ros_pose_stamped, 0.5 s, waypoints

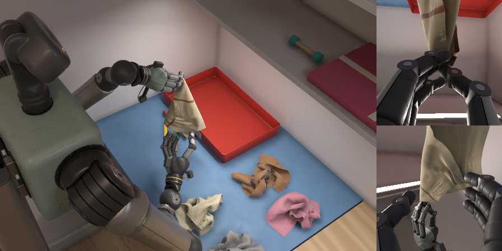R 509 82 196, 67 64 37, -40 73 -56, 71, tips 0 -45 145, 23 44 147, 0 44 147, -23 44 146. L 545 159 392, 84 1 -54, 1 100 3, 0, tips 0 8 144, 23 6 143, 0 -8 149, -23 4 144. Base. Camera -92 -763 1349, 41 55 -73, 81 -59 1
right_pose: {position: {x: 0.5086, y: 0.0822, z: 0.1964}, orientation: {x: -0.364, y: 0.430, z: 0.050, w: 0.825}}
right_gripper: {position: 0.0711}
right_thumb: {thumb_x: 0.0000, thumb_y: -0.0447, thumb_z: 0.1447}
right_index: {index_x: 0.0230, index_y: 0.0439, index_z: 0.1467}
right_middle: {middle_x: 0.0000, middle_y: 0.0441, middle_z: 0.1467}
right_ring: {ring_x: -0.0230, ring_y: 0.0441, ring_z: 0.1464}
left_pose: {position: {x: 0.5454, y: 0.1591, z: 0.3916}, orientation: {x: 0.014, y: 0.877, z: 0.012, w: 0.480}}
left_gripper: {position: 0.0000}
left_thumb: {thumb_x: 0.0000, thumb_y: 0.0081, thumb_z: 0.1445}
left_index: {index_x: 0.0230, index_y: 0.0063, index_z: 0.1434}
left_middle: {middle_x: 0.0000, middle_y: -0.0076, middle_z: 0.1491}
left_ring: {ring_x: -0.0230, ring_y: 0.0039, ring_z: 0.1435}
base: {forward: 0.0000, left: 0.0000, turn_left: 0.000}

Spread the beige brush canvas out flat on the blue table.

right_pose: {position: {x: 0.5439, y: 0.0772, z: 0.2142}, orientation: {x: -0.438, y: 0.321, z: 0.075, w: 0.837}}
right_gripper: {position: 0.0794}
right_thumb: {thumb_x: 0.0000, thumb_y: -0.0490, thumb_z: 0.1446}
right_index: {index_x: 0.0230, index_y: 0.0473, index_z: 0.1466}
right_middle: {middle_x: 0.0000, middle_y: 0.0473, middle_z: 0.1466}
right_ring: {ring_x: -0.0230, ring_y: 0.0477, ring_z: 0.1463}
left_pose: {position: {x: 0.5528, y: 0.1588, z: 0.4069}, orientation: {x: 0.014, y: 0.877, z: 0.012, w: 0.480}}
left_thumb: {thumb_x: 0.0000, thumb_y: -0.0052, thumb_z: 0.1376}
left_index: {index_x: 0.0230, index_y: 0.0058, index_z: 0.1432}
left_middle: {middle_x: 0.0000, middle_y: 0.0073, middle_z: 0.1429}
left_ring: {ring_x: -0.0230, ring_y: 0.0040, ring_z: 0.1435}
